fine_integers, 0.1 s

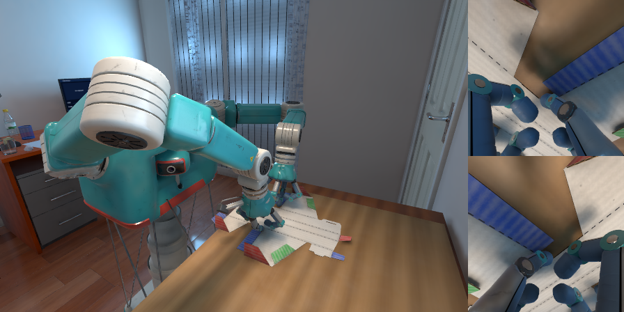R 400 -25 820, 0 26 -96, 1 96 26, 5, tips 0 1 123, 19 0 91, 0 19 91, -19 0 91. L 402 108 823, -1 -26 -97, 0 97 -26, 7, tips 0 1 124, 19 0 91, 0 -19 91, -19 0 91. Base. Camera 615 -522 1220, -48 81 -34, 87 50 -3
39989,-2530,82020,182,31132,4157,496,0,96,12276,1933,0,9083,0,1933,9099,-1942,0,9106,40170,10819,82289,-89,-31072,4093,655,0,71,12417,1921,0,9117,0,-1924,9102,-1921,0,9117,0,0,0

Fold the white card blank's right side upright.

39897,-2633,82837,185,31141,4102,1299,0,-668,12686,1986,0,9083,0,1980,9112,-1986,0,9083,40030,10878,83201,-120,-31081,4096,696,0,90,12393,1940,0,9134,0,-1918,9144,-1940,0,9134,10,0,0
